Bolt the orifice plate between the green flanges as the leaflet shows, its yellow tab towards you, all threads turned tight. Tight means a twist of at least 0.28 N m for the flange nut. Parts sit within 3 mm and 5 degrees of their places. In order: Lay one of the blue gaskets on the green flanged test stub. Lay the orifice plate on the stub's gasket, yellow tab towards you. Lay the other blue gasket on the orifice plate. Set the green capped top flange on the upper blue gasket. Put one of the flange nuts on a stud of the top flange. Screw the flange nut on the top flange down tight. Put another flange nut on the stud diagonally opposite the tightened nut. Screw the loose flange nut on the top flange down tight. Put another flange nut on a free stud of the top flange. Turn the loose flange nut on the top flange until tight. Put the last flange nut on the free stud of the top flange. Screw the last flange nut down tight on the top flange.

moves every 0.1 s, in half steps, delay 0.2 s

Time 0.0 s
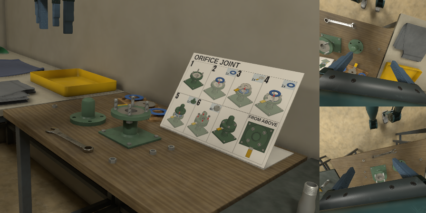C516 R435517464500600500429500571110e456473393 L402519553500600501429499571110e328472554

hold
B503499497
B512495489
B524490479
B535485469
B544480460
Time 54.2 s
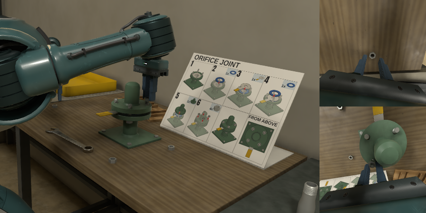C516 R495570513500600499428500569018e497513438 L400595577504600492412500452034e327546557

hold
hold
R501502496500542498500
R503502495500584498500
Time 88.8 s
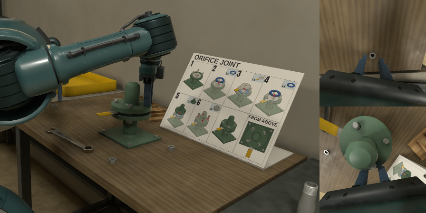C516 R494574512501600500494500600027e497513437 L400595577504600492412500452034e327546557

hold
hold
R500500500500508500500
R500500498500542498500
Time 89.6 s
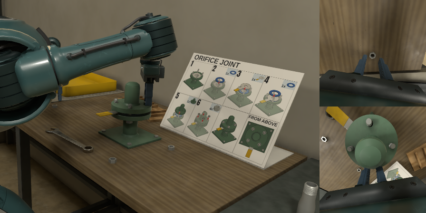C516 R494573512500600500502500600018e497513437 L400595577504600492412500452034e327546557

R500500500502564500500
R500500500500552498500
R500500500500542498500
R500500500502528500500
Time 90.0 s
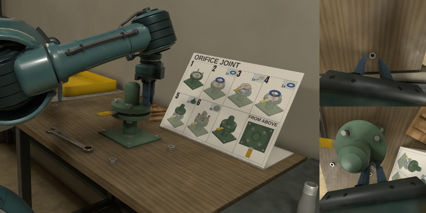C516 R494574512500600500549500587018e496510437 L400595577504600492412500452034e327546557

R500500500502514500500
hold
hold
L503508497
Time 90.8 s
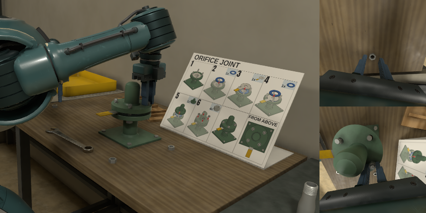C516 R494574511500600500561500579018e496510436 L401597576504600492412500453034e327545558

L502512500
L500506500
hold
hold
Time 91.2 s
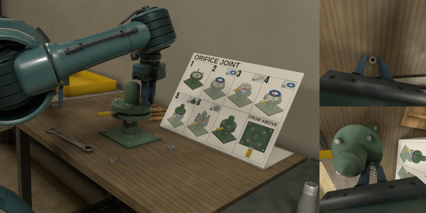C516 R494574511500600500561500579018e496510436 L401601576504600492411500454034e327545558

hold
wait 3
R500500500500502500510 L500500500500500500478
R500500500500502500509
hold
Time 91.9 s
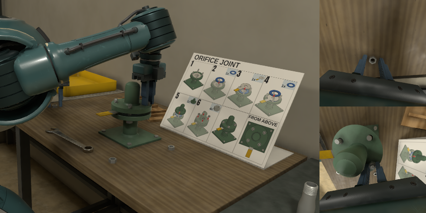C516 R494574511500600500562500579020e496510436 L401601576504600492411500454032e327545558

hold
hold
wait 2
R502486498500502500500 L503486497500498500500
R505466495500504500500 L508468492500494500500e503508503
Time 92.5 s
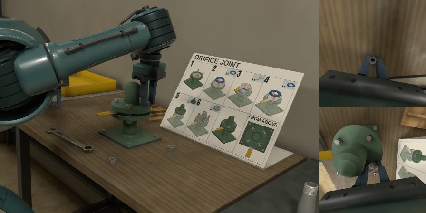C516 R494574511500600500562500578027e496510436 L401601576504600492411500454018e327545558

R521456478500510500500 L525452477500488500500
R545458454500518500507 L545444461500480500500
R565468436500526500500 L559446445500472500500
R573478428500532500500 L564452440498468500500
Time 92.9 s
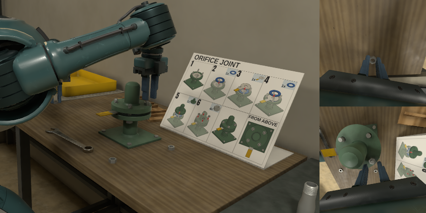C516 R497566508500600500567500574027e498506431 L405593572505600492415500448018e331545561

R575486426500534500500 L564456442498466500500
R575492426500536500500 L564458442498466500500
R575498426500536500500e510496437 L561462444498466500500
R575502426500536500500 L559464445498464500500
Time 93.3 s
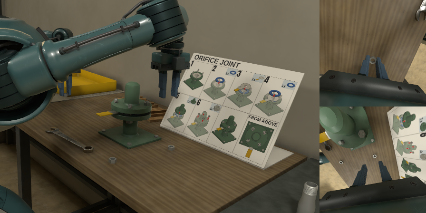C516 R513562492500600500583500556034e502505416 L419582559506600494430500429018e344539573

R575508428500534500500 L559466447500464498500
R573518428500530500500 L559468447500464498500
R558528441500522500500 L559470445498466500500
R539536463500514500500 L559468445498466500500e595448516
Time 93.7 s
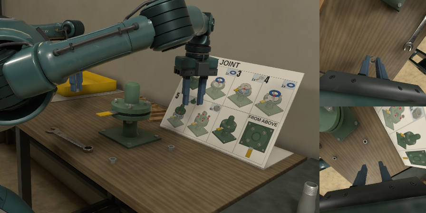C516 R530563476500600500595500532034e504506404 L432574547508600496451500413018e363531581

R520528484 L559470445498464500500
R505510495 L561470446498464500500
L562470440498466500500
R500500500 L567470437500466500500
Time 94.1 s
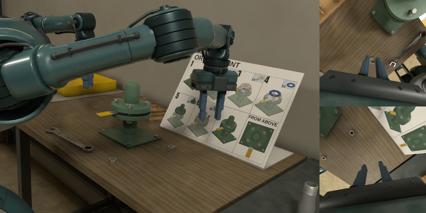C516 R538569469500600500597500523034e505509400 L445567535508600497476499403018e385520583

L569474435500466500500
L570478433498470498500e597452460
L562488442498476498500
L547502455500484500500
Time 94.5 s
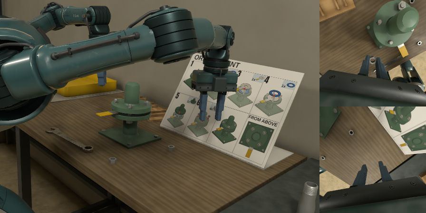C516 R538569468500600500597500523034e505509400 L460561521508600500502500400018e409509576

L528510473500492500500
L512510490
L502506498
hold
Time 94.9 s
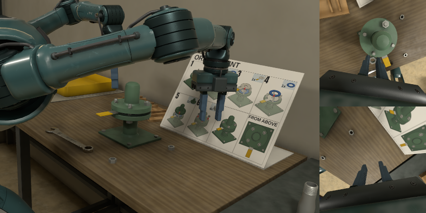C516 R538569468500600500597500523034e505509400 L469562512508600501512500401018e418507572

L498502500
hold
hold
hold
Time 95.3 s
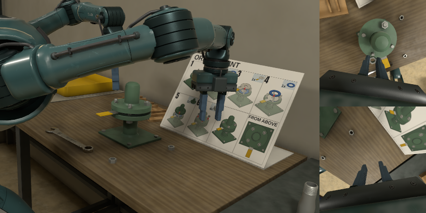C516 R537569469500600500597500523034e505509400 L469562512509600501512500401018e418507572

hold
L506510501
L510522502
L508526500
L502524498
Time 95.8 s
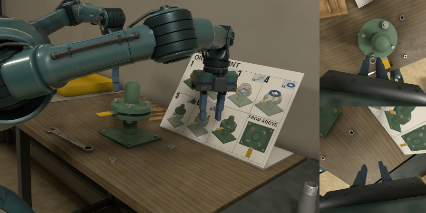C516 R537569469500600500597500523034e505509400 L470565512509600501512500401018e419508572

L498518500
L496512499
L496510499
L497508497
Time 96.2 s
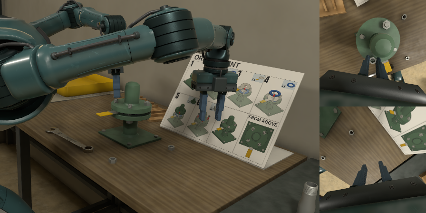C516 R537569469500600500597500523034e505509400 L470569512509600501512500401018e420510572

L500508500
L502508500
L500506500
hold
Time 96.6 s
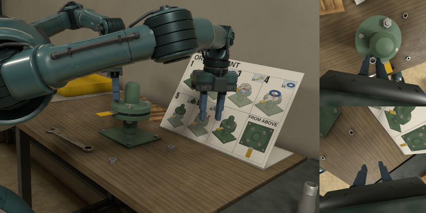C516 R537569469500600500597500523034e505509400 L469571512509600501512500401018e420511572

hold
L500504500498528500500
L500504500500558500500
L500504500500568498500e492512507
L500504500500556500510
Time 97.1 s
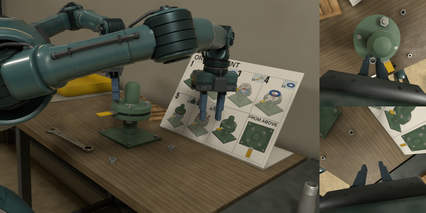C516 R537569468500600500597500523034e505509400 L469571512509600499491500400018e420512573

L498504500499496504509
L496502499501432506500
L497498497500402508500e511476486
L497498495498396508500
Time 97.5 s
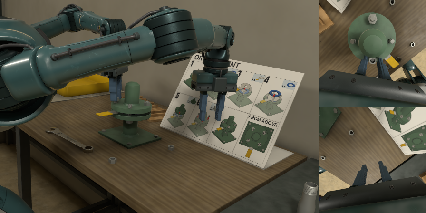C516 R538569469500600500597500523034e505509400 L469571512506600499493499400027e420512572

L497498497496396507500
L497498497496412507488
L498498500499482504500
L500500502500558500500e500504502
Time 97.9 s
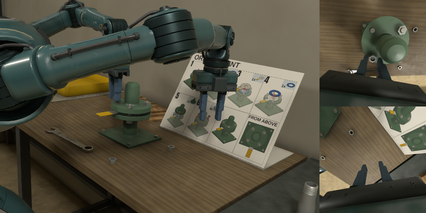C516 R537569469500600500597500523034e505509400 L468571511501600500563499423019e422508570

L499500504500594500500
L499500506500600500500
L501500506500598498500
L501500506500598498500
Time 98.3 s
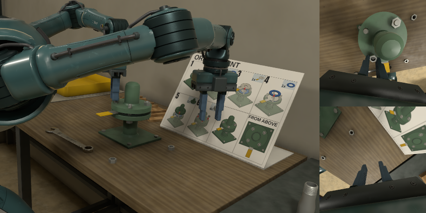C516 R537569469500600500597500523034e505509400 L468571512500600499510499401018e422511571

L503500507500598498500e499512504
L503500507500600500500
L503500505500600498500
L503500505500584498510
